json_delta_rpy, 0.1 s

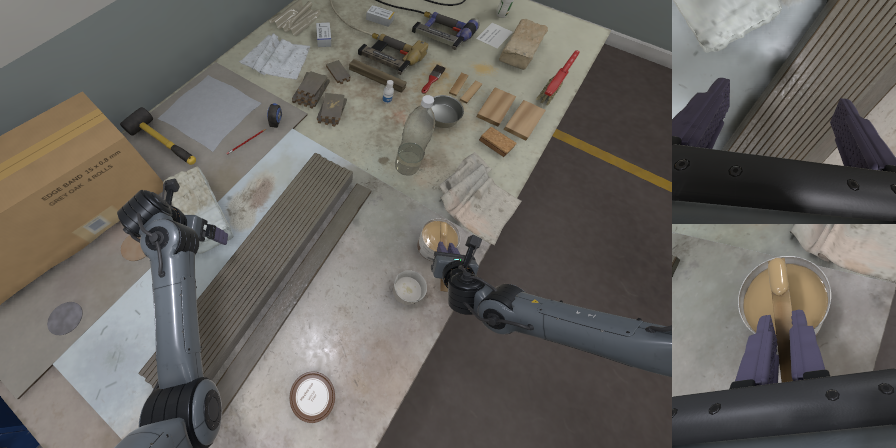R 549 -293 131, 75 -10 -66, -14 -99 0, 17. L 548 326 207, 19 -13 -97, -8 -99 12, 94. Base. Head 0 64. Camera 222 0 951, 44 0 -90, 0 -100 0

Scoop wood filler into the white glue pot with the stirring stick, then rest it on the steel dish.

{"right": {"position": {"x": -0.2, "y": -0.3, "z": 0.1}, "grip": 0.00}}
